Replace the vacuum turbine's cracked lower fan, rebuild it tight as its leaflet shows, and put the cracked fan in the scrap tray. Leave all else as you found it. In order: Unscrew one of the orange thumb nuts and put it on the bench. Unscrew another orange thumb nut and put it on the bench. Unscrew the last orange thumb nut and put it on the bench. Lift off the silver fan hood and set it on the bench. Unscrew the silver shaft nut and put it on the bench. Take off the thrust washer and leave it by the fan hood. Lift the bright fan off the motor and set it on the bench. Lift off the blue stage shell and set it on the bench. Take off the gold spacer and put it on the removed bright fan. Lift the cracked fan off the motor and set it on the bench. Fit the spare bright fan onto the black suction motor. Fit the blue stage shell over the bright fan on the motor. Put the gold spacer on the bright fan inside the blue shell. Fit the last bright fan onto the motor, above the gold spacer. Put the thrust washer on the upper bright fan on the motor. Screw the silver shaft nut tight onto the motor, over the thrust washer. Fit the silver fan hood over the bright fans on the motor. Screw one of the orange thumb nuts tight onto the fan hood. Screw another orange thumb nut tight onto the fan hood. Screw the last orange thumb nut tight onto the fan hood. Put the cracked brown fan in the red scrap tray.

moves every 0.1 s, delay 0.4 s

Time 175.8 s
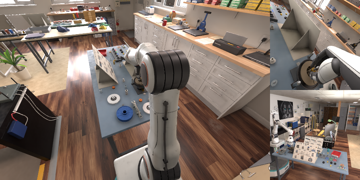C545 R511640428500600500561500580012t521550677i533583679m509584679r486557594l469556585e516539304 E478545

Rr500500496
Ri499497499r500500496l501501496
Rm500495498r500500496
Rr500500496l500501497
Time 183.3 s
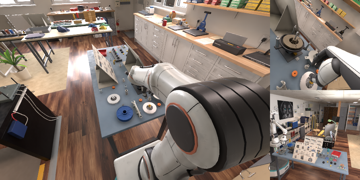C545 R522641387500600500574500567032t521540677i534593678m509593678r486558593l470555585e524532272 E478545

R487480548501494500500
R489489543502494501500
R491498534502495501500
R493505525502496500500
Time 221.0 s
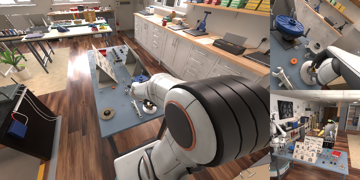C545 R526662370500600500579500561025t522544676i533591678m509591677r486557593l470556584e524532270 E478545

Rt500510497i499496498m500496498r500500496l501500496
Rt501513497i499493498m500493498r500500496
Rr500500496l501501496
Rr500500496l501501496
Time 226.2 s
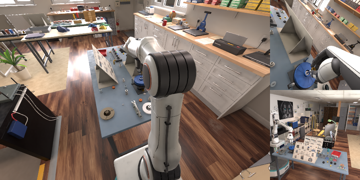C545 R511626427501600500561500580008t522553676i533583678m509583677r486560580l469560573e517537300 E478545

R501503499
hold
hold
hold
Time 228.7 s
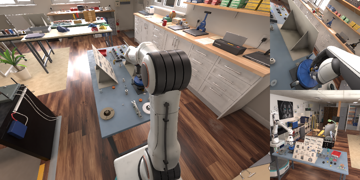C545 R511638427501600500561500580019t522547676i534589678m509587678r486560582l469558574e517538303 E478545

Rr500500503l501500502
Rr500500503l501500502
Rr500500503l500500502
R501494499t500495500i500504500m500504500r500500502l500500502
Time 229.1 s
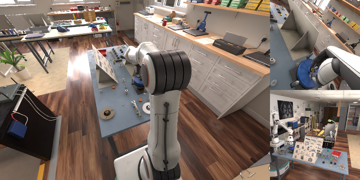C545 R511638427501600500561500580023t522545676i534589678m509589678r486557589l469556580e517538303 E478545

R501485499
R501476499l501499501
R500471499
R501472496
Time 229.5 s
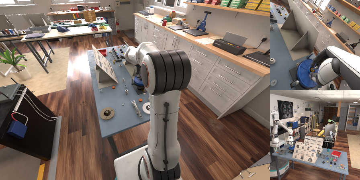C545 R511637427501600500561500580024t522544676i534589678m509590678r486557593l469556583e517538303 E478545

R502477492500501500500
R504484485500503500500
R506492477500504500500
R509502468500505500500
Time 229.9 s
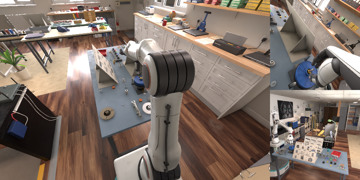C545 R511627427501600500561499580032t521540676i534593678m509593678r486557594l470555584e518537299 E478545

R511510458499507500500
R513518452499508500500
R513525451499508500500
R513531454499508500500
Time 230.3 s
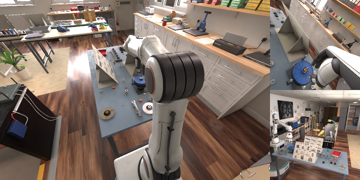C545 R513622420500600501564499577032t521540676i534593678m509593678r486557594l470555584e519535291 E478545

R512536456499508500500
R511538457499508500500
R511539457499508500500
R511537460499507500500
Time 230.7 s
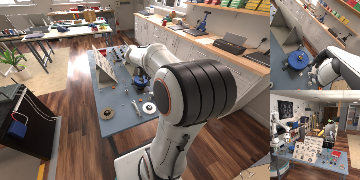C545 R519631400500600501573499569032t521540676i534593678m509593678r486557594l470555584e523533277 E478545

R510532465498506500500
R507525474498505500500
R504516483499503500500
R503509491
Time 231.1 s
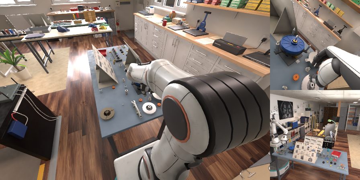C545 R524648381500600501580499559032t521540676i534593678m509593678r486557594l470555584e525532270 E478545

R501503496
hold
hold
hold
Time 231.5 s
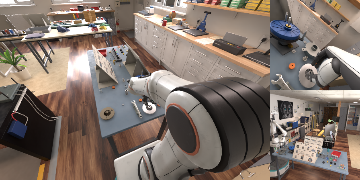C545 R526657371500600501584500555032t521540676i534593678m509593678r486557594l470555584e525532268 E478545

hold
hold
R501500501
hold
hold
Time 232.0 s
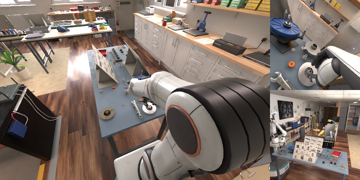C545 R526658370500600500584500555032t521540676i534593678m509593678r486557594l470555584e525532268 E478545

R500500500
hold
R500501500
R499505499
R498510498
R498513499
R499514499
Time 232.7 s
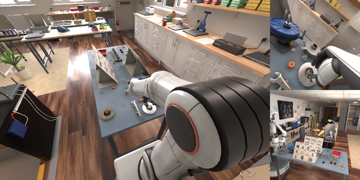C545 R527658371500600500584500555032t521540676i534593678m509593678r486557594l470555584e525532269 E478545

R500511500
R501507500
hold
hold
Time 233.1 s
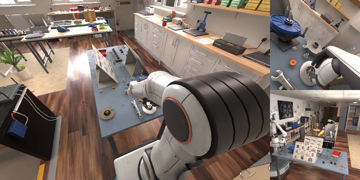C545 R526663370500600500584500555032t521540676i534593678m509593678r486557594l470555584e524532273 E478545

hold
R500500500t500502500i500498500m500498500
Rt500508500i500492500m500492500
Rt500511500i500489500m500488500
Rt500511500i500489500m500489500
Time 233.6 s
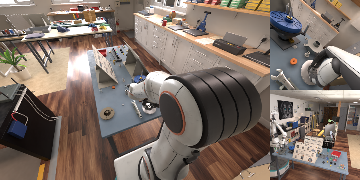C545 R526665370500600500584500555032t521540676i534593678m509593678r486557594l470555584e523532274 E478545

Rt500501499i500499499m500499499r500500499
Rt501506498i499499499m499499498r500501497l500501497
Rt501514495i498496497m499495496r500500496l501500496
Rt502517495i498493498m499493497r500500496l501501496
Rt501513496i499492498r500500496l501501496
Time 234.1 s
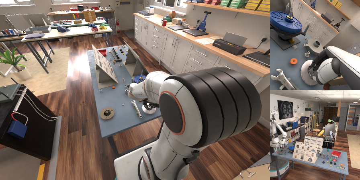C545 R526665370500600500584500555013t522549677i534583678m509583679r486557594l470555584e523532274 E478545

Rt501510497i499493498m500494498r500500496
Rr500501496l501501497
Rt500510497i499494498r500501496l500501497
Rr500501496l500501497
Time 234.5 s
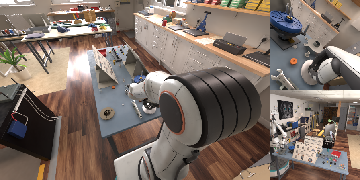C545 R526665370500600500584500555011t522552675i533584677m508584677r486557590l470556580e523532274 E478545

R500498500
R500490500m500495498r499501496l500501497
R500479502
R498468509500499500500
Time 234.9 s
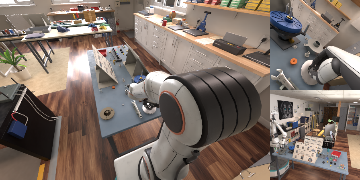C545 R526665370500600500584500555011t522551675i533583677m508583677r486558585l470558576e523532274 E478545

R496461517500497500500t500512496i499494498m500494498r500502499l500501499
R494456527500495500500t501514496i499493498r500502499
R492453534500494500500t501516495i498492497m500492497r500502499
R491453537499494500500t501517494i498491497
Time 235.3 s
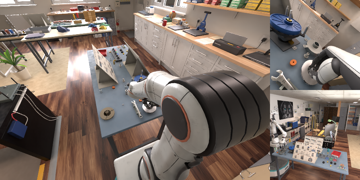C545 R526659371500600500584500555011t521551675i533583677m509583677r486559581l469559573e525532269 E478545

R491454538500494500500t501518494i498489497m500490496
R491459538500494500500
R490465539501493500500
R489475544501492500500
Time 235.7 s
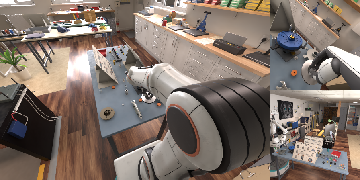C545 R522640383500600500579500561010t521551675i533583677m509583677r486560580l469560572e524532270 E478545

R489484548501492500500
R488491549501492500500
R488494546501492500500
R491497538502493500500
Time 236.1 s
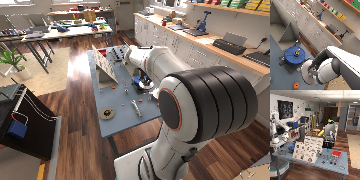C545 R518623401500600499573500569010t521551675i534582678m509583677r486561580l469560572e522533280 E478545

R494499527502495501500
R496505516502497501500
R498510507
R500508501
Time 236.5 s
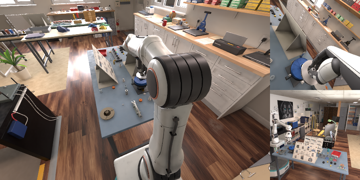C545 R512619422501600498564501577010t521551675i534582678m509583677r486561580l469560572e518536296 E478545

hold
hold
R500499499501499500500
hold
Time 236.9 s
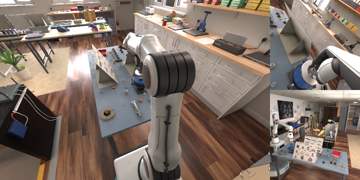C545 R511622428500600499561501579010t521551675i534582678m509583677r486561580l469560572e517537300 E478545

hold
hold
hold
hold
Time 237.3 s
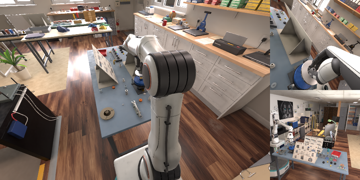C545 R511623428500600500560500580010t521551675i534582678m509583677r486561580l469560572e517537300 E478545

R501498498
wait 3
R500500499
hold
R500501499
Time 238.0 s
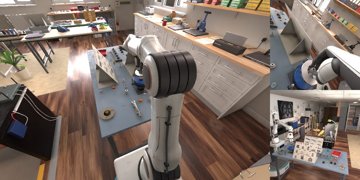C545 R511622428500600500560500580010t521551675i534582678m509583677r486561580l469560572e518537300 E478545

R501502499
R501504499
R500504499
R500504499
R500504499
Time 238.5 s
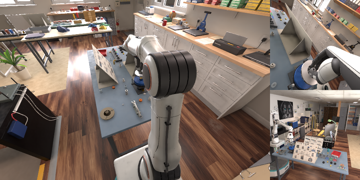C545 R511623428500600500560500580010t521551675i534582678m509583677r486561580l469560572e518537300 E478545

hold
hold
hold
R501506499
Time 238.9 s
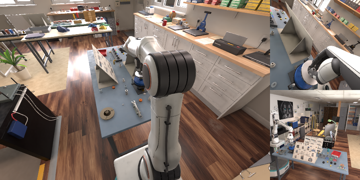C545 R511626428500600500560500580010t521551675i534582678m509583677r486561580l469560572e517537300 E478545

R501513499
R500516499
R500513499
R500511499t503518494
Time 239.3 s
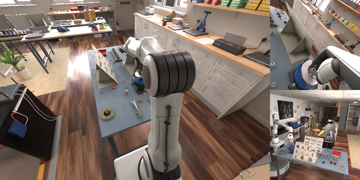C545 R511627428500600500560499580010t521551675i534582678m509583677r486561580l469560572e517537301 E478545

R500507500
R500502500
hold
hold
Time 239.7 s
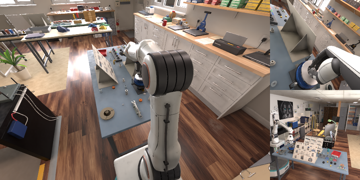C545 R511633428500600500560500580010t521551676i534582678m509583677r486561580l469560572e517538302 E478545

Rt502509497i499495498m499495498
Rt500501500i500500501m500499500
Rt500499500i500501500m500501500
R500501499t500499500i500502500m501502500
Rt500499500i500502500m500503500
Rt501498500i500503500m500503500
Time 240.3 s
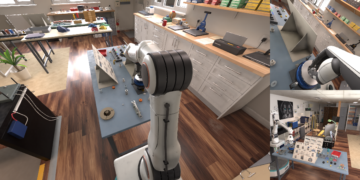C545 R511634428500600501560499580011t521550676i534582678m509583677r486561580l469560572e517538302 E478545

Rt501493500i500509500m500506500r500500504l501497503
Rt501491501i500510500m500506500r500498505l500498504
Rt501491501i500510500m500504500r500497510l501497508
Rt501493501l500499505
Rt501494501r500500505
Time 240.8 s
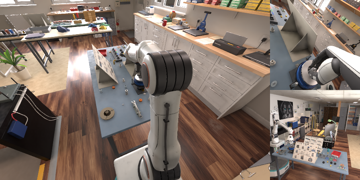C545 R511634428500600501560499580016t520548676i534584678m509587678r486561580l469560572e517538302 E478545

Rt500500501i500503500r500500505l501499505
Rt500509499i500498500m500497500r500500502l501499503
Rt501518496i499493499m499494498r500500498l501500500
Rt502524493i499489498m499491497l501501496
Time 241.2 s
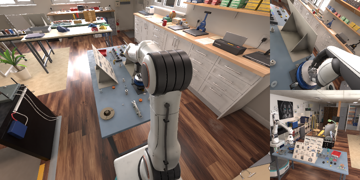C545 R511634428500600501560499580032t522540676i533594678m509591677r486557590l469556580e517538302 E478545

R501496499t501515495r500500496
R501487499t500507498i500498499m500497499r500500496l501501497
R501480500t499502500i500502501m500499500r500501496l501501497
R501479500t499499500i501504501m501500500r500501496l501501497
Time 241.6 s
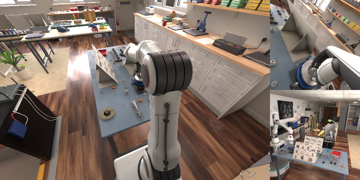C545 R511634428500600500560500580018t522550675i533591677m509587676r486558591l470556582e517538302 E478545

R501485500t499497501m501501501r500501496l500501497
Rt499497501i501502501m500500501r499501496
Rt499491502i500502501m500504501r499499506l500498505
R501499499m500504501
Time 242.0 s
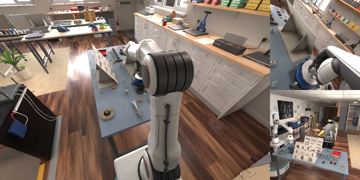C545 R511629428500600501560499580014t523551675i533587676m508587676r486558586l470557577e517538301 E478545

Rr500499506
Rt500496501i500503501m500501500l500500502
R500499499t500486503i499517504m499489492r500500501
Rt500466503i495537503m498474467r500500502
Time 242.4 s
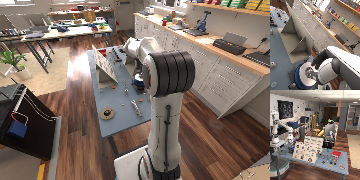C545 R511627428500600500560500580023t521546676i533590678m509589677r486558586l470556578e517537300 E478545

Rt501456501i491547499m499472444r500500503l501500502
Rt501458496i492535496m501485442r500500503l501500502
Rt500474496i493521495m502496467l501500502
Rt500486497m501499488l500500502
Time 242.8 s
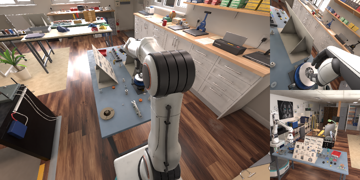C545 R511626428500600500560500580037t521534678i533602681m508584673r486558590l469556581e517537300 E478545

Rm500500494
hold
R501498499500499500500t500507501i500495501
R503497499500497500500t499513502i499489502
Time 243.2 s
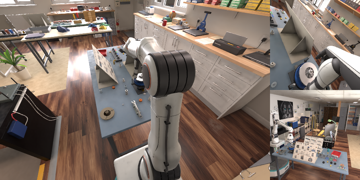C545 R511626428500600500560499580096t521487676i523646677m509561611r486558593l470556584e517537300 E478545

R506497499500492500500t499516501
R509498499500486500500t500513500i500489500
R512498499500481500500t500510500i500489500
R514498499500478501500t500511500i500490500
